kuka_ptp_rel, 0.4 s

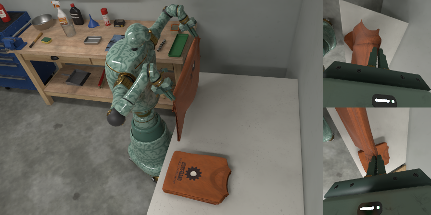R joints 132 74 -84 136 140 -120 12, 370 -295 430, 49 0 -87, 87 1 49, 4. L joints 134 80 -87 134 140 -120 5, 370 327 430, 49 0 -87, 87 -1 49, 5. Torso joints 352. Base. Camera 765 -1321 1486, -29 64 -71, 95 28 -14

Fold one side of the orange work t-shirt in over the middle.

R: PTP_REL {A1 -10.63, A2 -4.62, A3 -2.74, A4 -8.13, A5 -9.91, A6 6.03, A7 -7.31}
R: GRIP(0.7)
L: PTP_REL {A1 -10.07, A2 -5.20, A3 -3.40, A4 -7.79, A5 -9.86, A6 7.20, A7 -6.97}
L: GRIP(7.1)
